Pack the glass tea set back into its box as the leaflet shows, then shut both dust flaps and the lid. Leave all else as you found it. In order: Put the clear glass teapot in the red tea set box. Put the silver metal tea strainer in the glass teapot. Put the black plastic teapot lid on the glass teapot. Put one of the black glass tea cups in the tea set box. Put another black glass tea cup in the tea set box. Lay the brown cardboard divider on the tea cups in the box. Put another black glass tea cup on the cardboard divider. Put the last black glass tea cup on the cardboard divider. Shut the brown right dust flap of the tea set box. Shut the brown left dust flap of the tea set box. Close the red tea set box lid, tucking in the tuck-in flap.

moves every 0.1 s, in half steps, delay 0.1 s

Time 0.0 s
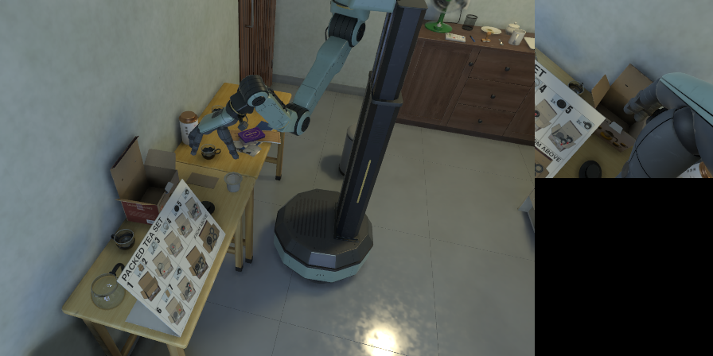C543 R461691483500600500401500516115t519487648i527625649m505626650r484626645e529692534

hold
E491503
E468512
E436525
E404538
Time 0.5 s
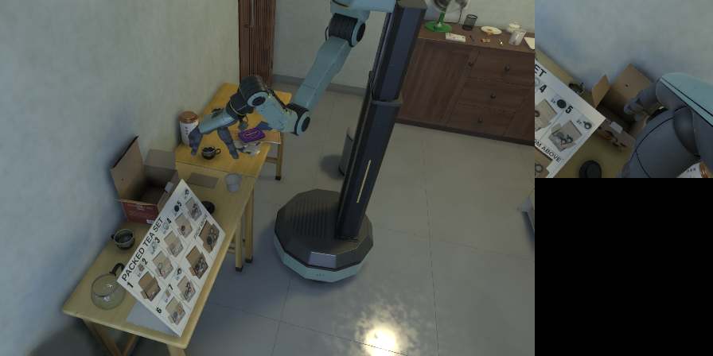C543 R461691483500600500401500516115t519487648i527625649m505626650r484626645e529692534

E379547
E365552
E365553
E377548
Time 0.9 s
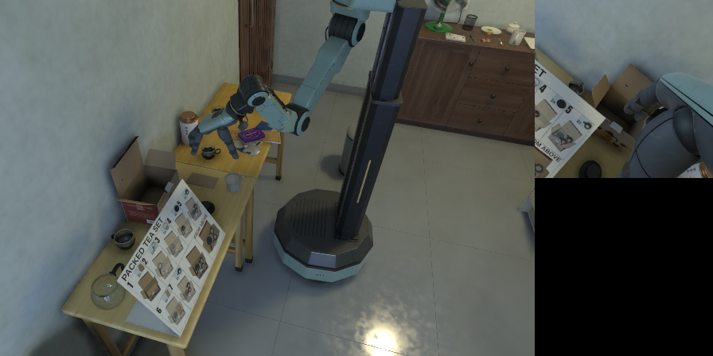C543 R461691483500600500401500516115t519487648i527625649m505626650r484626645e529692534

E403538
E437524
hold
hold
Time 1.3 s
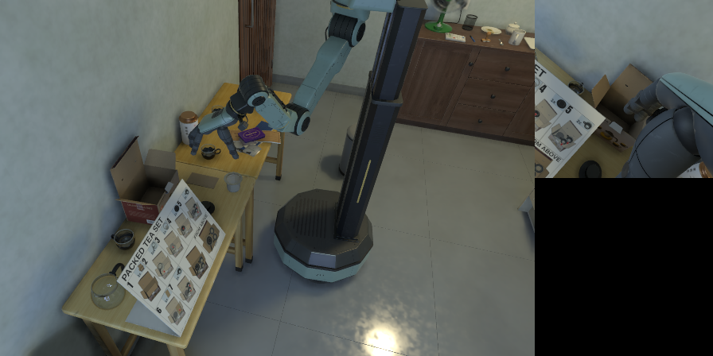C543 R461691483500600500401500516115t519487648i527625649m505626650r484626645e529692534

hold
hold
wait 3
R500494500
R500484500e500484500
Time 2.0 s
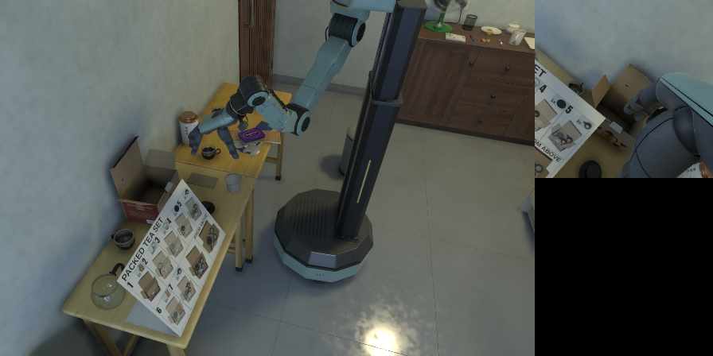C543 R461691483500600500401500516115t519487648i527625649m505626650r484626645e529692534

R500470500e501470502
R501458502e500460500
R501450502e498454496
R500450500e498454496
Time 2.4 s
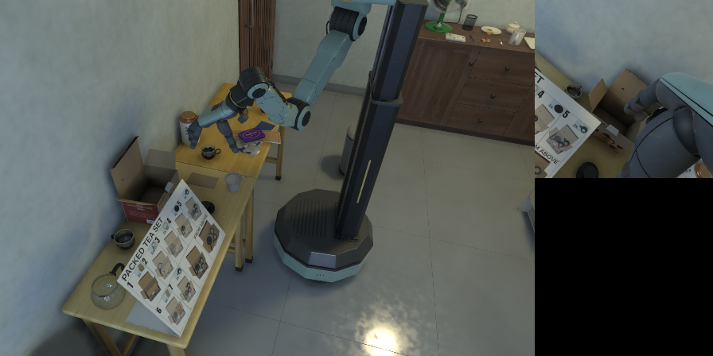C543 R461683483500600500401500516115t519487648i527625649m505626650r484626645e529685533

R500458500e500458500
R500460500e500460500
R500462500e500462500
R501464502e501464502
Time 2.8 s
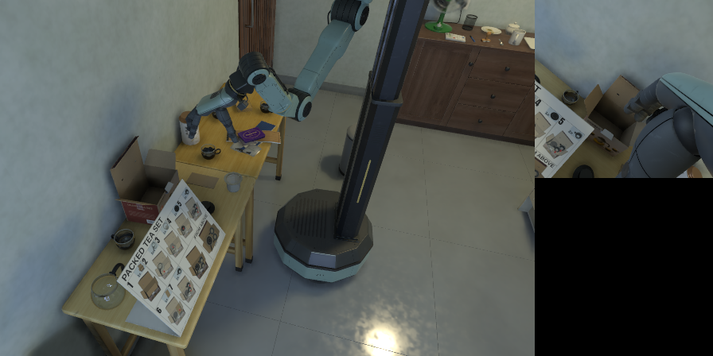C543 R461673482500600500401500516115t519487648i527625649m505626650r484626645e529676533

R501462502e501462502
R500458500e500458500
R500458500e500458500
R500462500e501460502
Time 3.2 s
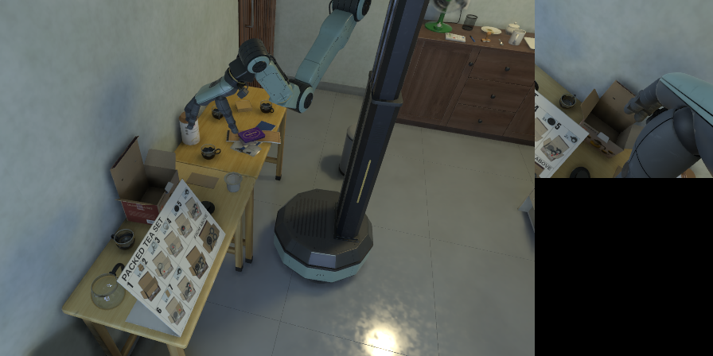C543 R461664483500600500401500516115t519487648i527625649m505626650r484626645e529667533

R500470500e502464504
R500480500e502476504
hold
hold
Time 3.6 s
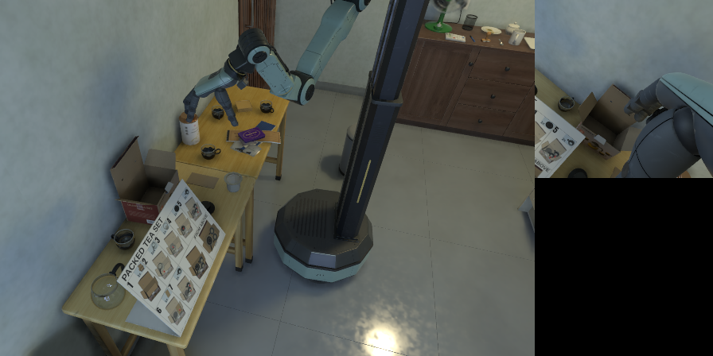C543 R461658483500600500401500516115t519487648i527625649m505626650r484626645e529659534

hold
hold
Ri501500500m501500500r500482501
Ri503500500m502500500r500449490
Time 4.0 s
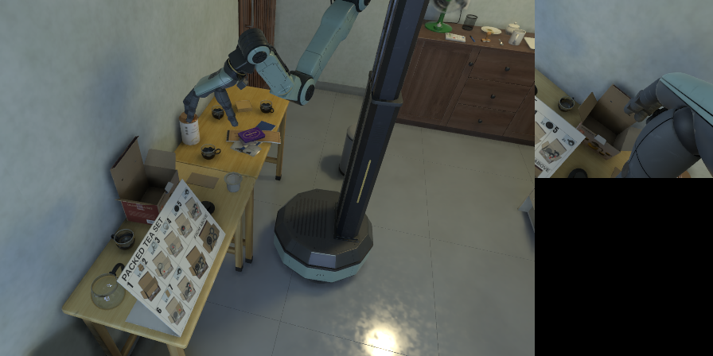C543 R461659482500600500401500516115t519487648i527625649m505626650r484625646e529659534

Rm502500500r502427457
Rm502500500r503446438
Rr502478449
Rr501499480
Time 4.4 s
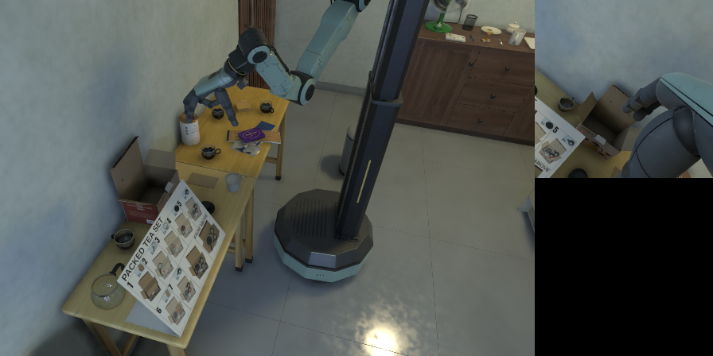C543 R461659482500600500401500516115t519487647i530625649m508626650r486548593e529659534

Rr500500493
R499500503t500501500i500496501m500499500r500500497
R498510523499496503500t500504501i500493501m500496500
R495524552497490508500t500507501i500491500m500492500
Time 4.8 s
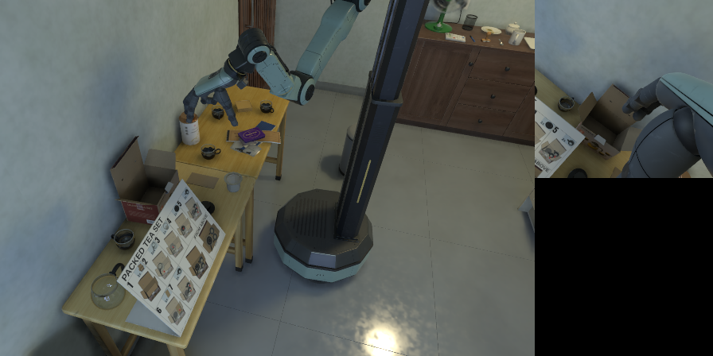C543 R461659483499600500401499516115t520488648i530622650m508625650r486548580e529659534

R491538579498488505500t500509501i501490500m500490500
R489544598500490500500t500511500i501490500m500489500
R488548607502490495500t500511500i500490500m500489500
R486552608503490492500t500511500i500490500m500489500
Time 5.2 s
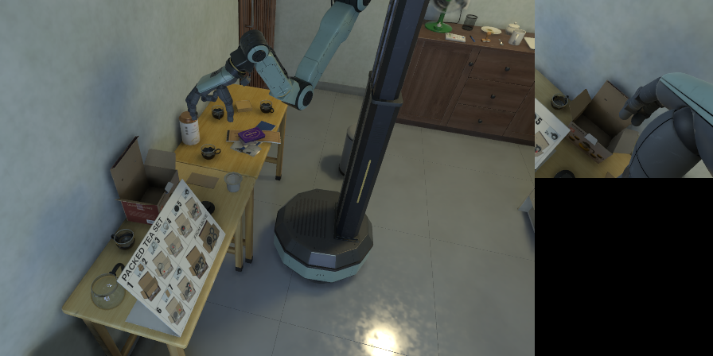C543 R459667502497600499400497507091t520500649i531609650m508612650r486548580e531672546

R486552608502488495500t500510500i500490500m500490500
R487552610502488499500t500511500i500490500m500490500
R487550610502488499500t500510500i500489500m500489500
R489550609502488499500t500510500i500489500m500489500
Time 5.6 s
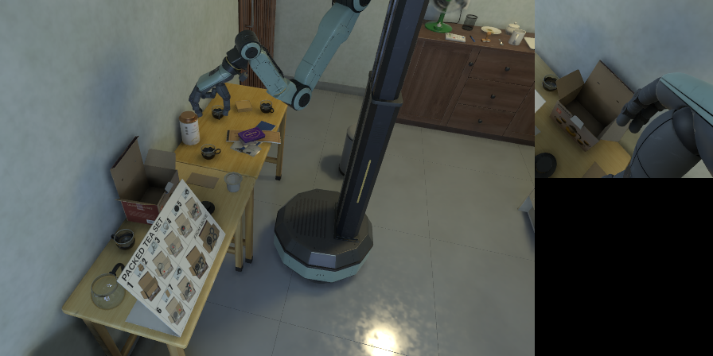C543 R455679526499600500400499498065t520513649i531596650m508599650r486548580e532684565

R487552610500488500500t500510500i500489500m500489500
R487552610500486500500t500509500i500489500m500489500
R489550609500488500500t500509500i500494500m500489500
R489550609502488499500t500510500i500495500m500495500
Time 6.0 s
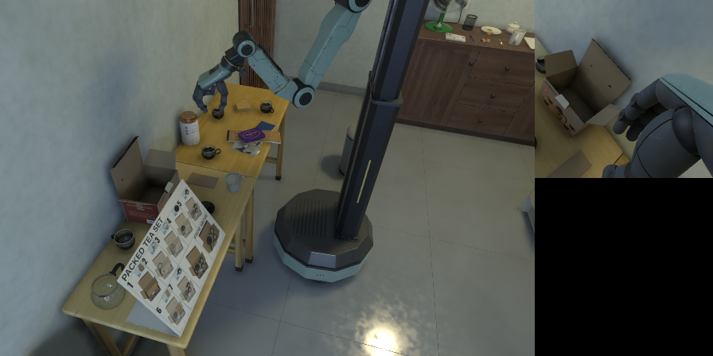C543 R452691551500600500401500487039t520525649i531582650m508584650r486548580e538692582

R489548602502488499500t500504500i500498500m500496500
R490544590500490500500t500504500
R491534570501492502500t500502499i500498499m500497499
R493522548501494502500t500502500i500500499m501500500
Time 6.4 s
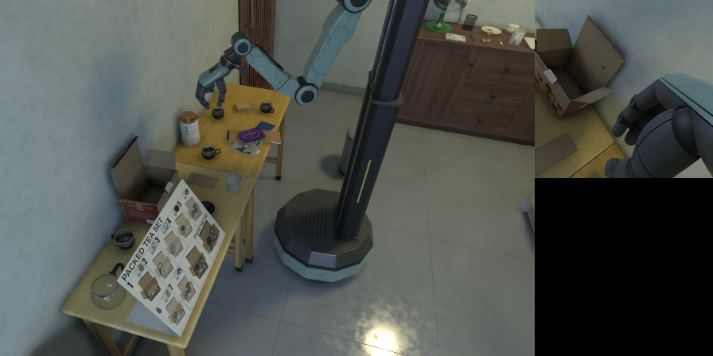C543 R450701572500600500402500479028t520532649i531579650m508579650r486548580e544696595

R498512526i500501500
Rm500501500
R500500500i500500501
hold
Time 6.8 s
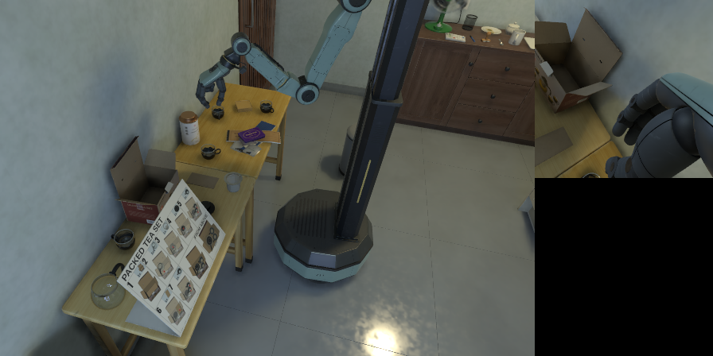C543 R449703577500600500403500477027t520533649i531579650m508579650r486548580e546697598

hold
B500500502
B500500506
B500500511
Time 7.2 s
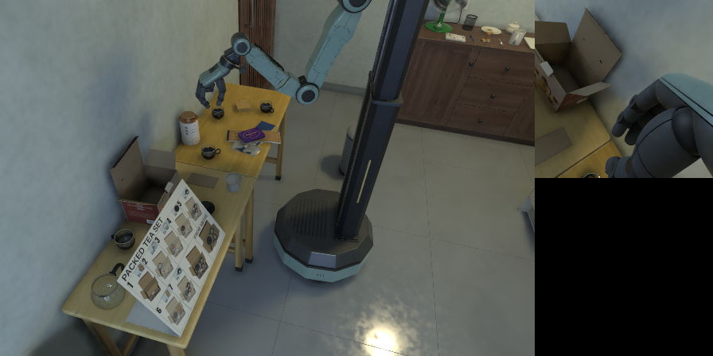C543 R449703577500600500403500476026t520533649i531579650m508579649r486548580e546697597

B500500516
B500500520
B500500525
B500500529
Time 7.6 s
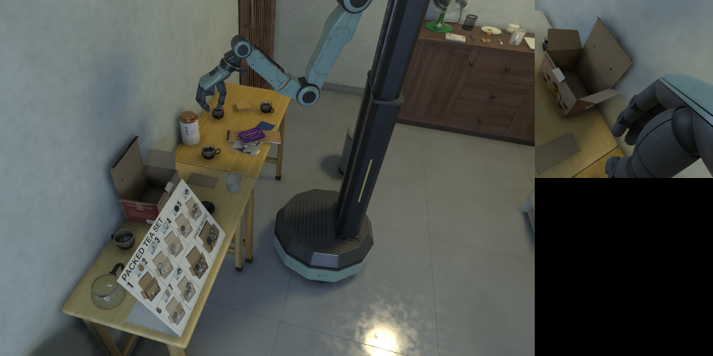C543 R451703569500600500404500471026t520533649i531579650m508579649r486548580e546697595

R501500497 B500500533
B500500538
B500500542
B500500545
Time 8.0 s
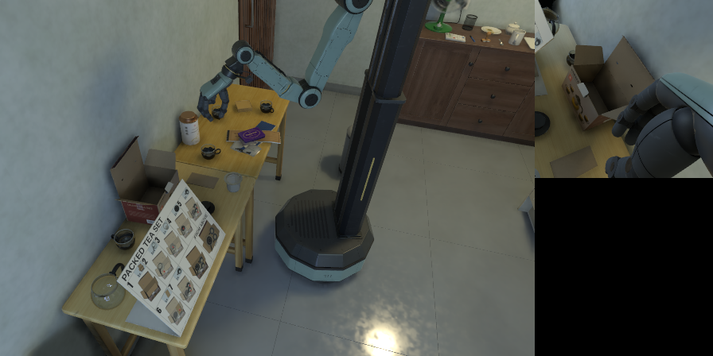C543 R455703553500600500408500461026t520533649i531579650m508579649r486548580e547697590

B500500548
B500500552
B500500555
B500500558
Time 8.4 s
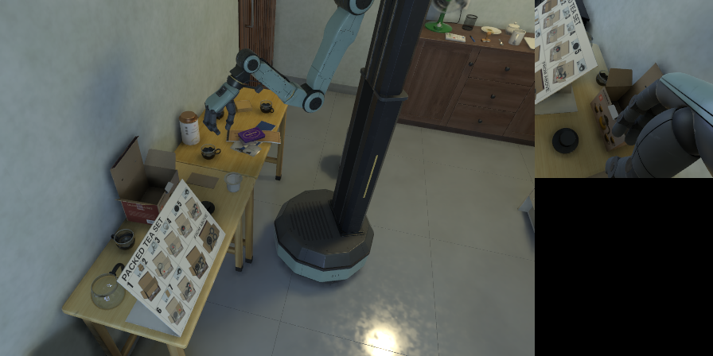C543 R464703531500600500415500447026t520533649i531579650m508579649r486548580e549697582

B500500561
B500500563
B500500564
B500500566
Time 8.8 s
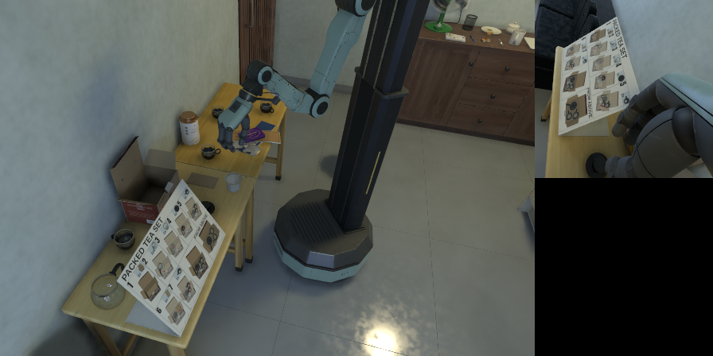C543 R479703507500600500427500432026t520533649i531579650m508579649r486548580e552697573

B500500567
R500500498 B500500568
B500500569
B500500570
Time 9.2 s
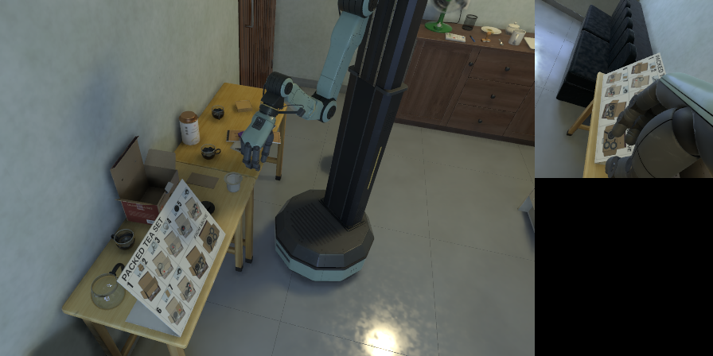C543 R501703483500600500443500418026t520533649i531579650m508579649r486548580e559697564

B500500569
B500500569
B500500568
B500500567
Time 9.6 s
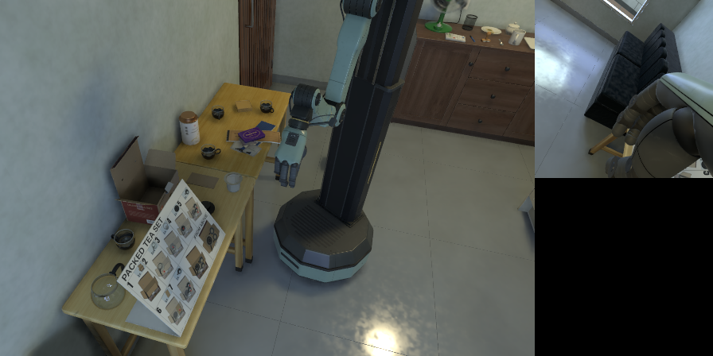C543 R528703465500600500462500408026t520533649i531579650m508579649r486548580e567697556

B500500566
B500500564
B500500562
B500500560
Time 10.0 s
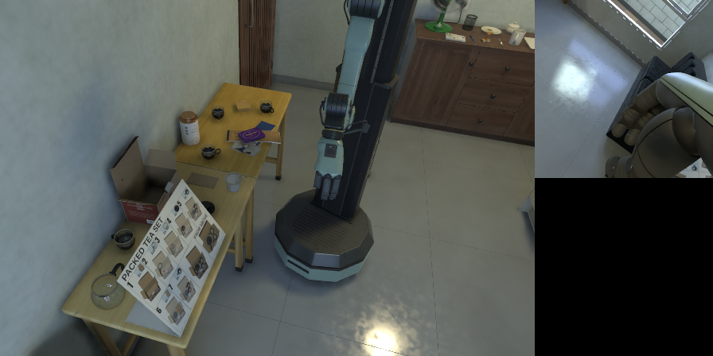C543 R556703454500600500481500402026t520533649i531579650m508579649r486548580e576697551

B500500557
B500500554
R499500501 B500500552
B500500548
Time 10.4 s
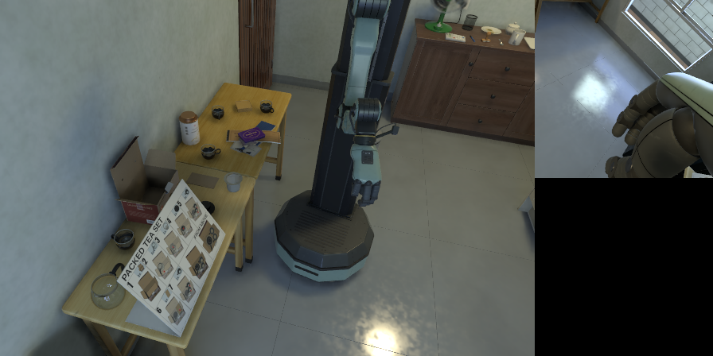C543 R582703449500600500499500400026t520533649i531579650m508579649r486548580e585697548

B500500544
B500500541
B500500537
B500500533
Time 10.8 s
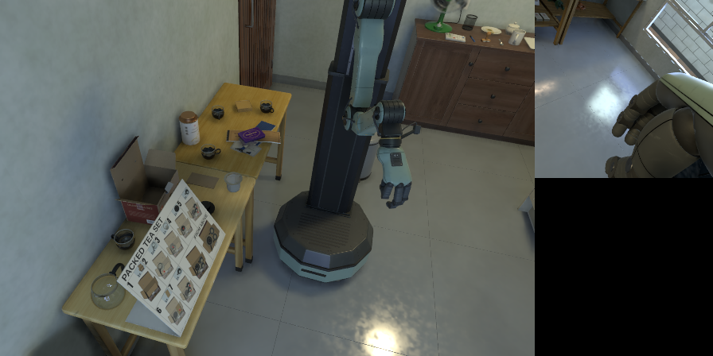C543 R602703448500600500512500401026t520533649i531579650m508579649r486548580e592697547

B500500528
B500500524
R498498501 B500500519
B500500514
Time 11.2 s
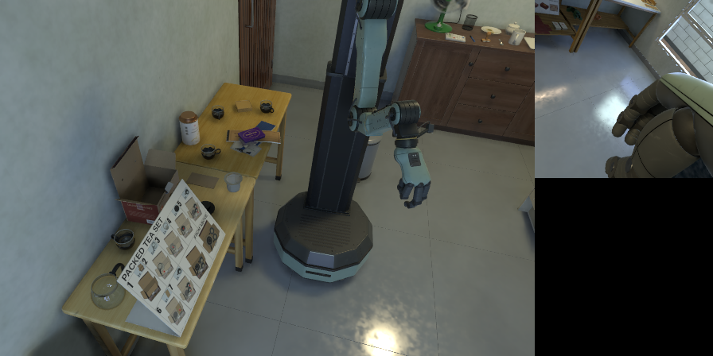C543 R615703449500600500521500402026t520533649i531579650m508579649r486548580e597697546

R497500499 B500500510
B500500505
B502500501
B507500500
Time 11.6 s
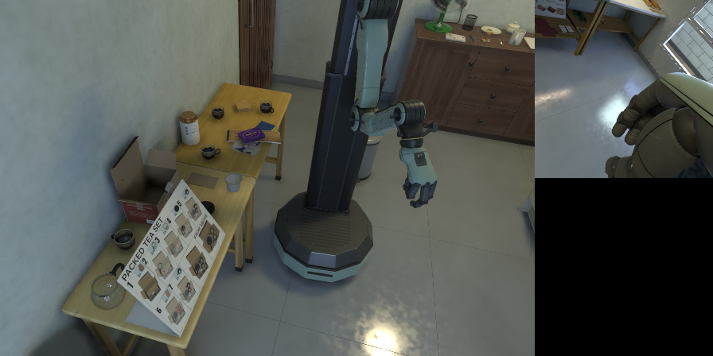C543 R618703449500600500523500403026t520533649i531579650m508579649r486548580e598697546

B513500500
B520500500
B528500500
B535500500
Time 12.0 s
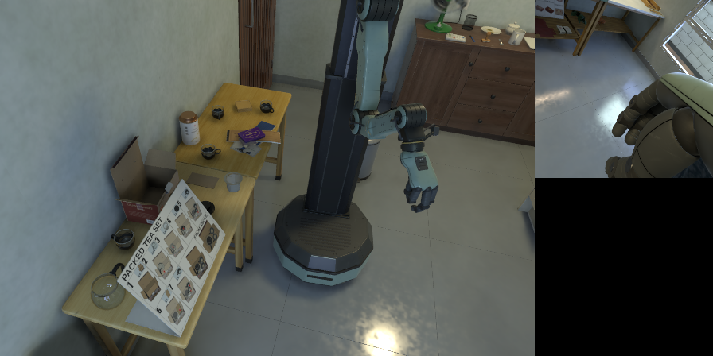C543 R617703443500600499523499403026t520533649i531579650m508579649r486548580e598697541

B540500500
B545500500
B550500500
B554500500
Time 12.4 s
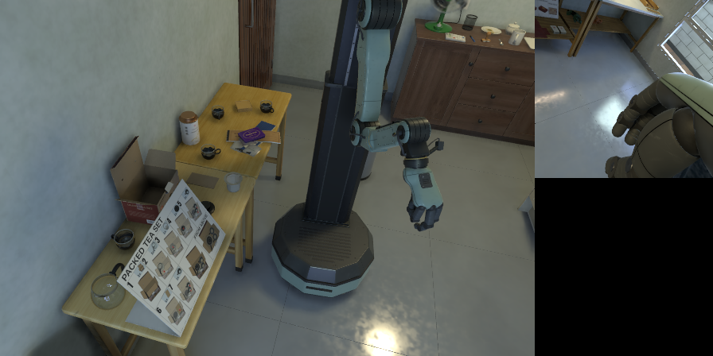C543 R614703424500600500523500403026t520533649i531579650m508579649r486548580e595697523

B557500500
B559500500
B561500500
B562500500
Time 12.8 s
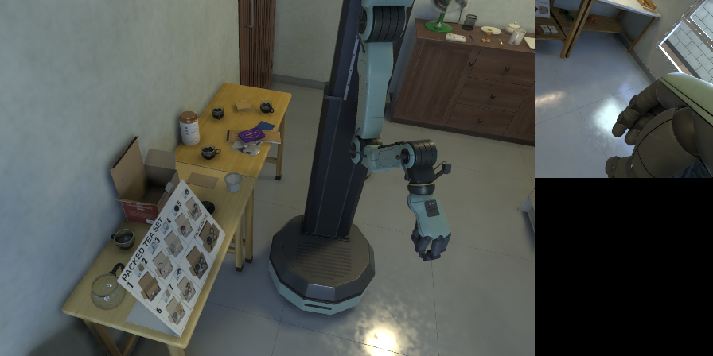C543 R610703398500600500523500403026t520533649i531579650m508579649r486548580e591697499

B562500500
B561500500
B559500500
B556500500
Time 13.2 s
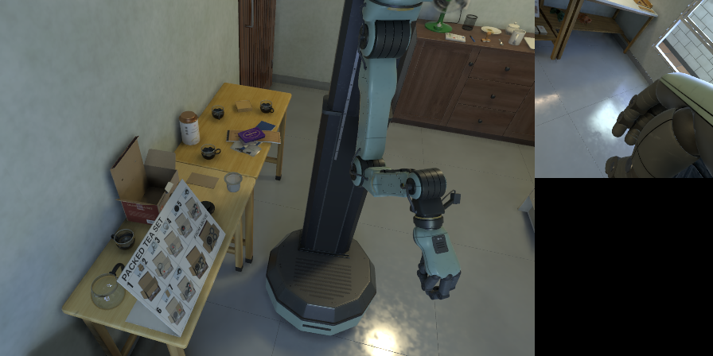C543 R606703371500600500523500403026t520533649i531579650m508579649r486548580e586697471

B553500500
B549500500
B544500500
B539500500
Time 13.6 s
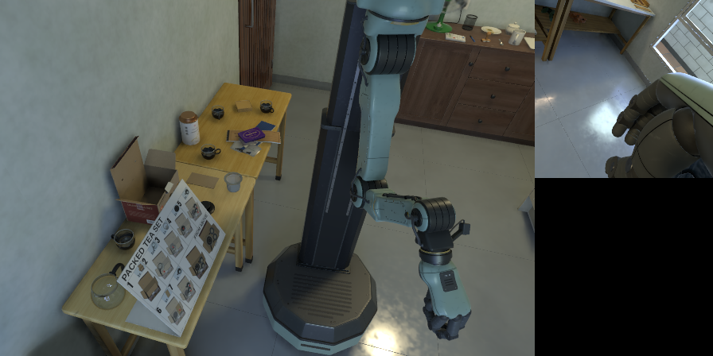C543 R602703348500600500523500403026t520533649i531579650m508579649r486548580e582697447

B533500501
B527500501
B520500500
B513500500
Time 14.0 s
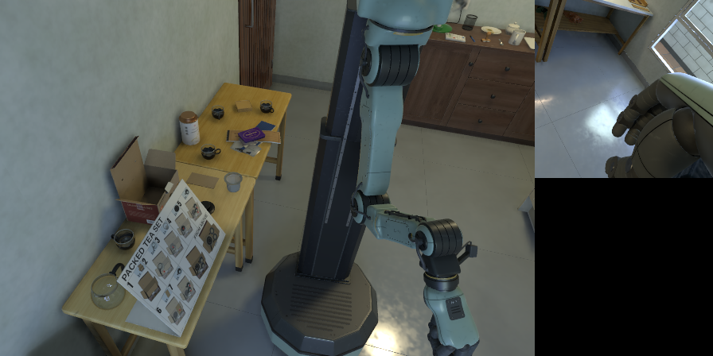C543 R600703334500600500523500403026t520533649i531579650m508579649r486548580e580697432

hold
B502500498
B502500494
B503500488
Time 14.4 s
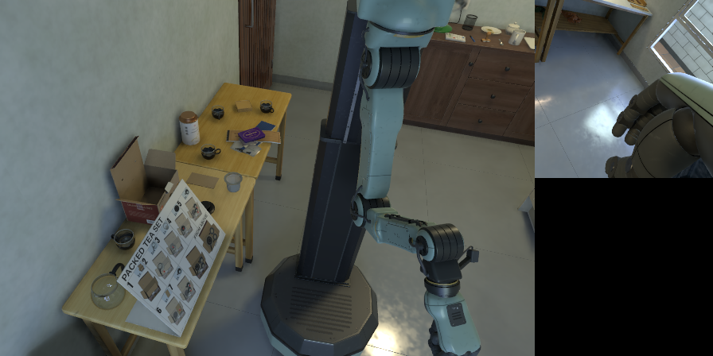C543 R599703332500600500523500403026t520533649i531579650m508579649r486548580e579697429

B505500483
B508500479
R497500499 B509500474
B511500469
